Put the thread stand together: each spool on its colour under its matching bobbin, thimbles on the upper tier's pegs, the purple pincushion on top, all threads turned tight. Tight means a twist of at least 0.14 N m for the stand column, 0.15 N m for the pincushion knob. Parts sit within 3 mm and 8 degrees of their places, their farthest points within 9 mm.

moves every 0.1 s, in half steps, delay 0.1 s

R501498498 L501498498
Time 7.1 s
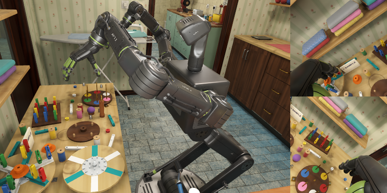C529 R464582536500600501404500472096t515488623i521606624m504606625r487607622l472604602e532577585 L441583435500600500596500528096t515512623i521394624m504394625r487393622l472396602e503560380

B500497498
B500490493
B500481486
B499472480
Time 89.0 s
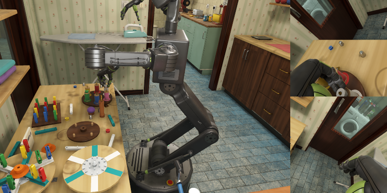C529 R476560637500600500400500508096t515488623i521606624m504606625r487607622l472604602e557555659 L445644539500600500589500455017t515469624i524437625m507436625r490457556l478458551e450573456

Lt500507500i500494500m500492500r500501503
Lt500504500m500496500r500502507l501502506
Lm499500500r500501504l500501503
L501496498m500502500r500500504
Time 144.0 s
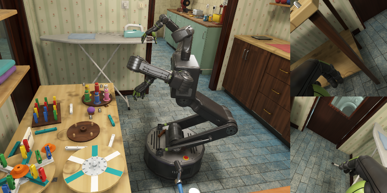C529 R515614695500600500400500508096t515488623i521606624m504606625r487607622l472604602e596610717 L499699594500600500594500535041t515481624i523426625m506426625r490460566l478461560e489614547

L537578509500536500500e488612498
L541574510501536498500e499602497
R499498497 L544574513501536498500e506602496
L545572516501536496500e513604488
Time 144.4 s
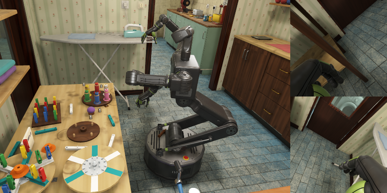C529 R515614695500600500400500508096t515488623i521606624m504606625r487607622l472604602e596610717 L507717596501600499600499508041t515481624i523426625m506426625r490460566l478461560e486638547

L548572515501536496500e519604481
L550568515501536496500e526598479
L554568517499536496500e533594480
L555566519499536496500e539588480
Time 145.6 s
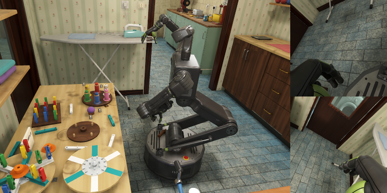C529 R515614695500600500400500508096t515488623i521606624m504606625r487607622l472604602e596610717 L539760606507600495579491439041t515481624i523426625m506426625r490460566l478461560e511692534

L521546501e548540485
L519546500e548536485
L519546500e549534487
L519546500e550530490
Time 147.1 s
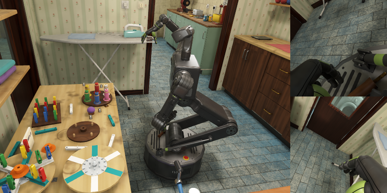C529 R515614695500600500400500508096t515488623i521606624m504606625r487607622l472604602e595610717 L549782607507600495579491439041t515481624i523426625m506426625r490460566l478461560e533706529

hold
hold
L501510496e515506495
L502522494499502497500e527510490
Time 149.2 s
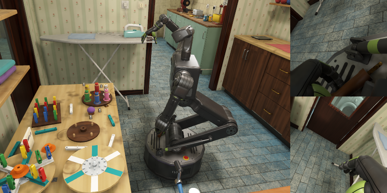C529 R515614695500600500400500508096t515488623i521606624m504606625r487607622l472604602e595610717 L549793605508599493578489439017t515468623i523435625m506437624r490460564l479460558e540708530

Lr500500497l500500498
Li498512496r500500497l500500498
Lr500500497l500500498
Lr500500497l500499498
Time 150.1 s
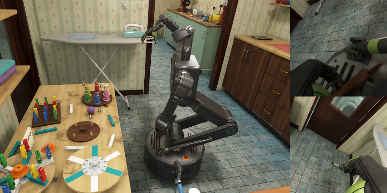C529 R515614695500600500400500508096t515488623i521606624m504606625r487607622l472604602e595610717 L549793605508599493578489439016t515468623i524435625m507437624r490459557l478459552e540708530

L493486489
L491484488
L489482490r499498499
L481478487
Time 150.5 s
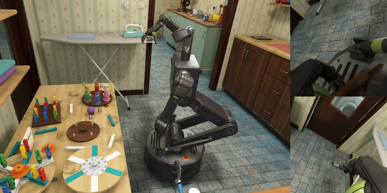C529 R515614695500600500400500508096t515488623i521606624m504606625r487607622l472604602e595610717 L548791604508599493578489439016t515468623i524435625m507437624r490458556l478458551e538707527

L474474484e473486480
L469472481e470484477
L469470481e471482475
L470472483
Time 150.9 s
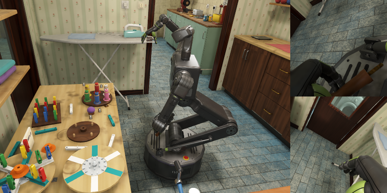C529 R515614695500600500400500508096t515488623i521606624m504606625r487607622l472604602e595610717 L542785600508599493578489439016t515468623i523435625m507437624r490457556l478458551e532704521

L473476486
L484486490
hold
hold
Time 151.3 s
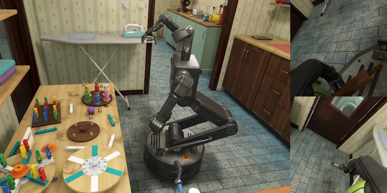C529 R515614695500600501400500508096t515488623i521606624m504606625r487607622l472604602e595610717 L538781597508599493578489439016t515468623i523435625m507437624r490457556l478458551e529702518

hold
hold
L492482499502498501500
L483462500503496503500
L472440501504494506500
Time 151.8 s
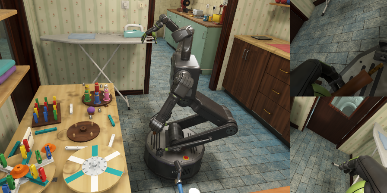C529 R515614695500600500400500508096t515488623i521606624m504606625r487607622l472604602e595610717 L537778597507600494579490440016t515468623i523435625m507437624r490457556l478458551e529702518

L466422501506494508500e476482483
L462412499506492508500e472478484
L458408500506490506500e471478486
L453408496505488504500e470476488
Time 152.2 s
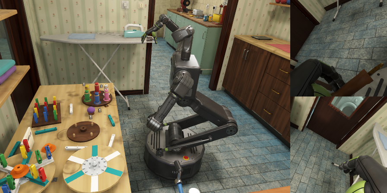C529 R515614695500600500400500508096t515488623i521606624m504606625r487607622l472604602e595610717 L528758598501600499583499445016t515468623i523435625m507437624r490457556l478458551e523697513

L449410493501488503500e471476492
L448412492499488502500e470474494
L446412490500486500500e467472497
L444412489500486500500e465470498
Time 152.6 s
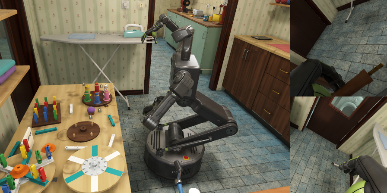C529 R515614695500600500400500508096t515488623i521606624m504606625r487607622l472604602e595610717 L516738597500600500588500453016t515468623i523435625m507437624r490457556l478458551e516691511

L444414489500486500500e465470503
L446412490500486500500e465468505
L448410490500488500500e465466509
L450410491500490500500e464464513
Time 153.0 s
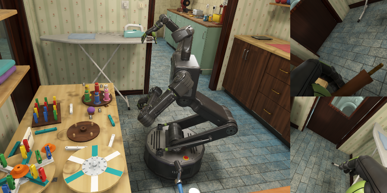C529 R515614695500600500400500508096t515488623i521606624m504606625r487607622l472604602e595610717 L506721595500600500592500462016t515468623i523436625m507437624r490457556l478458551e510685511

L451410494500492500500e463462515
L453408494500494500500e463456515
L455406495t503480493m499510496
L457406496e459434509
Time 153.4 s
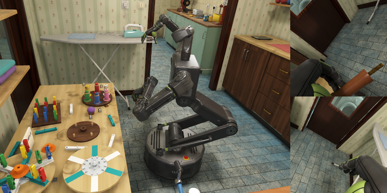C529 R515614695500600500400500508096t515488623i521606624m504606625r487607622l472604602e596610717 L495701593500600500594500467016t515468623i523436625m507437624r490457556l478458551e502677514

L459406496e451404502
L459404496e453384494
L460404494498500499500e463372489
L463408496e477384488
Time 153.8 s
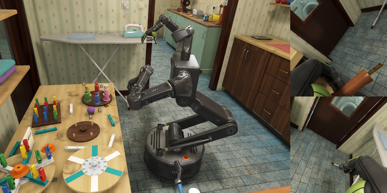C529 R515614695500600501400500508096t515488623i521606624m504606625r487607622l472604602e595610717 L486680593499600500594501467016t516468623i523436625m507437624r490457556l478458551e492657514

L467414497e489402490
L473432497e496430488
L482454498
L490478499
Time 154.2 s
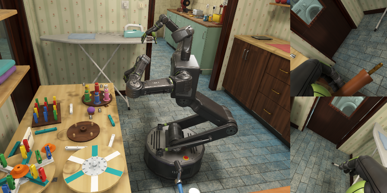C529 R515614695500600500400500508096t515488623i521606624m504606625r487607622l472604602e595610717 L480662592500600500594500467016t516468623i523436625m507437624r490457556l478458551e489634511

L496494499
hold
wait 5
R499496497 L499498497
R499488497e503488499 L499490497e501492498
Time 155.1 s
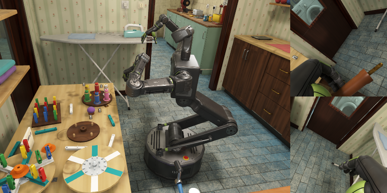C529 R515614695500600500400500508096t515488623i521606624m504606625r487607622l472604602e595610717 L479661592500600500594500467016t516468623i523436625m507437624r490457556l478458551e489634512

R499478497e503478499 L501478498e501480498
R501468498e502472501 L501468498e500468500
R501460498e500464500 L501462498e500462500
R499452497e501456498 L498454499e500458500
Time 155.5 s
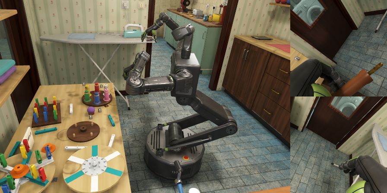C529 R515610695500600500400500508096t515488623i521606624m504606625r487607622l472604602e596605717 L479657592500600500594500467016t516468623i523436625m507437624r490457556l478458551e489629511

R499450497e501454498 L498450499e499458502
R499452497e501456498 L501452498e500458500
R499460497e500464500 L501462498e500462500
R501466498e499468502 L501466498e500466500
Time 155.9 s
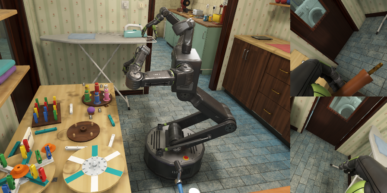C529 R515599695500600501400500508096t515488623i521606624m504606625r487607622l472604602e596593716 L479646592500600500594500467016t516468623i523436625m507437624r490457556l478458551e489618512

R501462498e501466503 L501462498e500462500
R499458497e499460502 L501458498e500458500
R499456497e500460500 L499456497e500458500
R501458498e500462500 L499460497e500462500
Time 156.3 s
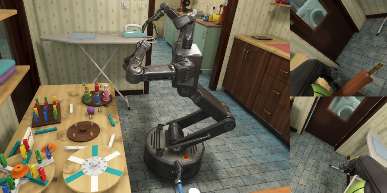C529 R515590695500600500400500508096t515488623i521606624m504606625r487607622l472604602e596584716 L479637592500600500594500467016t516468623i523436625m507437624r490457556l478458551e489609512

R501462498e499464502 L501462498e500464500
R499456497e500460500 L500456500e500458500
R499460497e500464500 L500460500e500462500
R501464498e499468502 L501466498e500466500
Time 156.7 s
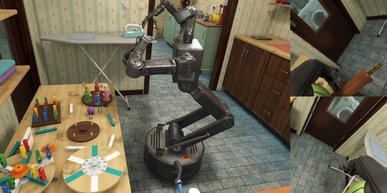C529 R515581695500600500400500508096t515488623i521606624m504606625r487607622l472604602e596576716 L479628592500600500594500467016t516468623i523436625m507437624r490457556l478458551e489600512

R501462498e499466502 L501464498e501464498
R501460498e500462500 L501460498e500460500
R501460498e500462500 L501460498e500462500
R501458498e500462500 L501458498e500462500
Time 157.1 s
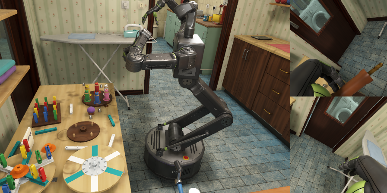C529 R515573695500600500400500508096t515488623i521606624m504606625r487607622l472604602e596567716 L479620592500600500594500467016t516468623i523436625m507437624r490457556l478458551e489592512

R499460497e500462500 L501460498e500462500
R501460496e500464500 L501460498e500462500
R501462496e499466502 L501462498e500464500
R501464498e499468504 L501464498e501464498
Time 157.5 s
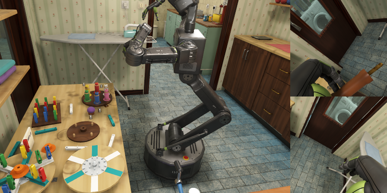C529 R515565695500600500400500508096t515488623i521606624m504606625r487607622l472604602e596559716 L479612592500600500594500467016t516468623i523436625m507437624r490457556l478458551e489583512

R501470498e498472506 L501470498e501466498
R501478498e499482504 L501480498e501478498
Le501492498
hold
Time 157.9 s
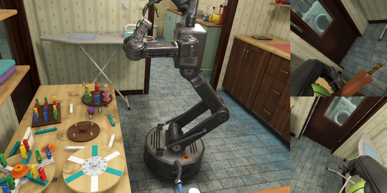C529 R515559695500600501400500508096t515488623i521606624m504606625r487607622l472604602e596555717 L479607592500600500594500467016t516468623i523436625m507437624r490457556l478458551e489578511

Lt501479493
hold
hold
hold
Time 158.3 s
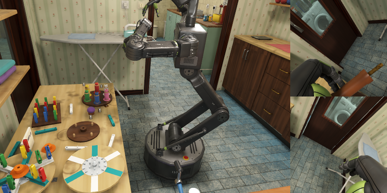C529 R515559695500600500400500508096t515488623i521606624m504606625r487607622l472604602e596555717 L479607592500600500594500467016t515468624i523436625m507437624r490457556l478458551e489579511

B502504500
B507513500
B514524500
L494500487503500499500 B519534501
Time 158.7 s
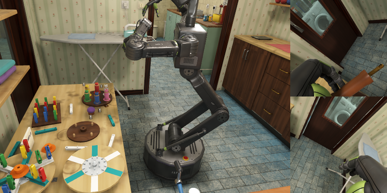C529 R514560693500600500400500508096t515488623i521606624m504606625r487607622l472604602e592554712 L478606590499600499594500467016t515468624i523436625m507437624r490457556l478458551e486579506

L491500488 B524542501
B527549501
B529553501
B530554502
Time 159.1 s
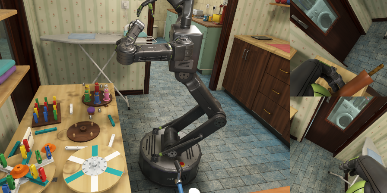C529 R500559672500600501400500508096t515488623i521606624m504606625r487607622l472604602e579554692 L464606570500600500594500467016t515468624i523436625m507437624r490457556l478458551e473579485

B531554501
Lt503479492i499511497 B529552501
R501498498 B526547501
B523540501
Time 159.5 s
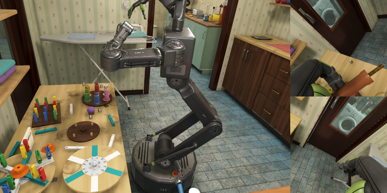C529 R484559650500600501400500507096t515488623i521606624m504606625r487607622l472604602e564555670 L449606547500600500595500467016t515468624i524436625m507437624r490457556l478458551e459579464

B519533501
B513523501
B507513500
hold
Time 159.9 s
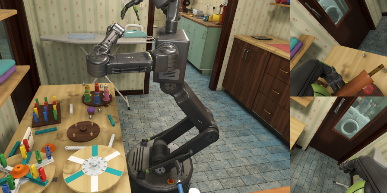C529 R476559637501600501400501507096t515488623i521606624m504606625r487607622l472604602e557555661 L441607534500600501595500468016t515468624i524436625m507437624r490457556l478458551e452578454

hold
hold
hold
hold
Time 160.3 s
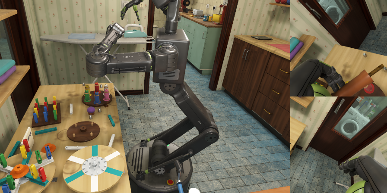C529 R476559638500600500400500507096t515488623i521606624m504606625r487607622l472604602e557555660 L441606535500600500595500467016t515468624i524436625m507437624r490457556l478458551e452578453

hold
hold
hold
hold
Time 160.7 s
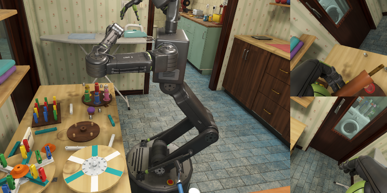C529 R476559637500600501400500507096t515488623i521606624m504606625r487607622l472604602e556554660 L441606534500600500595500468016t515468624i524436625m507437624r490457556l478458551e452579453

L488510498
L474524495502502501500
L457542496503506499500
L440554496503506499500
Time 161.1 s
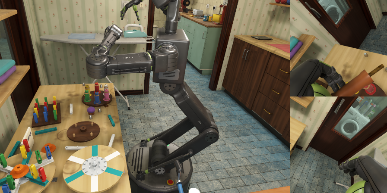C529 R476559637500600500400500507096t515488623i521606624m504606625r487607622l472604602e556554660 L437610534500600501594500466016t515468624i524436625m507437624r490457556l478458551e453583450

L431562497502506501500
L429566496502506501500
L429568496502506501500
L429568496504506501500
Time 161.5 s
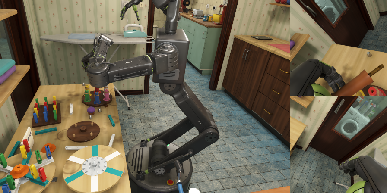C529 R476559637500600501400500507096t515488623i521606624m504606625r487607622l472604602e556555660 L424623534501600501593499462016t515468624i524436625m507437624r490457556l478458551e454589449

L429568496504506499500e506530502
L427566496504508499500e501522509
L429566498504508501500
L429566498504506501500t504479492m499509497
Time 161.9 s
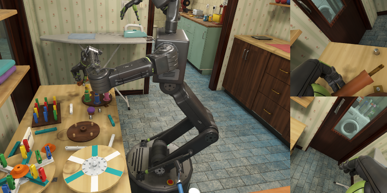C529 R476559637500600500400500507096t515488623i521606624m504606625r487607622l472604602e556555660 L405640533502600503590499457016t515468624i524436625m507437624r490457556l478458551e455598450

L433564498502506501500
L437558497502506501500
L451544500504504501500
L468528500
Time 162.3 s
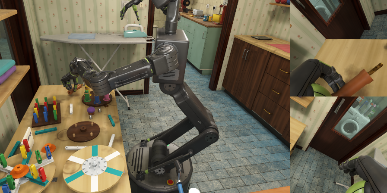C529 R476559637500600500400500507096t515488623i521606624m504606625r487607622l472604602e557555659 L392653533503600504588499453016t516468624i524436625m506437625r490457556l478458551e455602456

L485512499
hold
hold
hold
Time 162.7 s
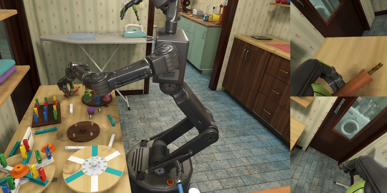C529 R476559637500600500400500507096t515488623i521606624m504606625r487607622l472604602e557555659 L387657533502600505588500452016t516468624i524436625m506437625r490457556l478458551e454604458

L501498498
hold
L501500498500502500500
L503504499497502501500
L503506499497500501500
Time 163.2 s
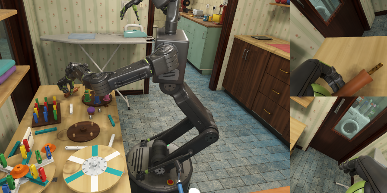C529 R476559637500600500400500507096t515488623i521606624m504606625r487607622l472604602e557554659 L387658533502600505588500452016t516468624i524436625m506437625r490457556l478458551e454604459

L502506501
L501504498t501489497i499506498m500505498
Lt499500500i500501500m500501500
Lt500502500i500498500m500498500
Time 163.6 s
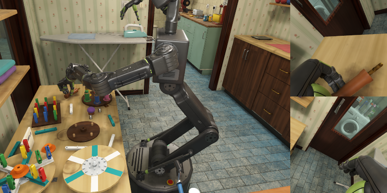C529 R476559637500600500400500507096t515488623i521606624m504606625r487607622l472604602e557554659 L387659533502600504588500452017t516468624i524435625m506437625r490457556l478458551e455604459

Lt500504500i500496500m500495500
Lt500510500i500489500m500489500r500501502l500501501
L503498499t500512500i500490500m500490500r501503503l501503503
Lt499508500i500495500r500501505l500501504
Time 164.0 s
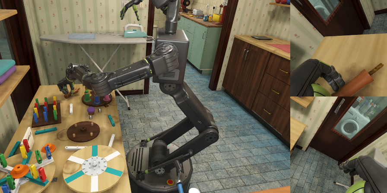C529 R476559637500600500400500507096t515488623i521606624m504606625r487607622l472604602e557554659 L387659533502600504588500452026t516473624i524431625m506432625r490457556l478458551e455604459

Lr500501503l500501503
Lr500499505l501501506
Lr500501505
Lr500501505
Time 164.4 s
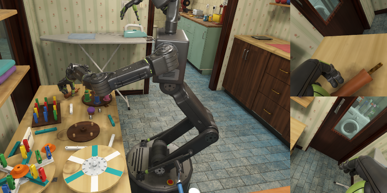C529 R476559637500600500400500507096t515488623i521606624m504606625r487607622l472604602e557554659 L387659533502600504588500452041t515481624i524426625m506425625r490459561l478460555e455604459

hold
hold
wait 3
L503496497
hold
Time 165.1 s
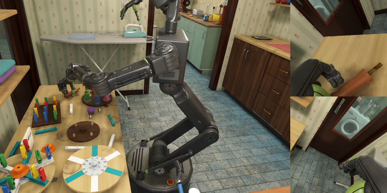C529 R476559637500600500400500507096t515488623i521606624m504606625r487607622l472604602e557554659 L388659533502600504588500452041t515481624i524426625m506425625r490460566l479461559e455604459

hold
hold
L503498503495500502500
L506498508487498506500
L508498513480496510500
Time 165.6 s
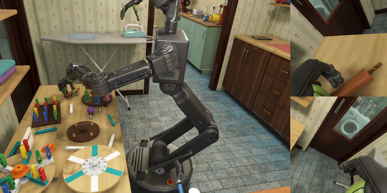C529 R476559637500600501400500507096t515488623i521606624m504606625r487607622l472604602e557554659 L388659533501600501588500452041t515481624i524426625m506425625r490460566l479461559e454604460

L509498518476496513500
L510498520472494514500e489486545
L511500523469494515500e487482555
L509500522469494515500e492490559
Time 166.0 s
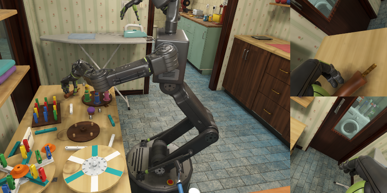C529 R476559637500600500400500507096t515488623i521606624m504606625r487607622l472604602e557554660 L389659536493599484589499455040t515481624i524426625m506425625r490460566l479461559e452602467

L510500520469494515500e496496560
L512500521471496515500
L510500518474496514500
L507498515480496510500
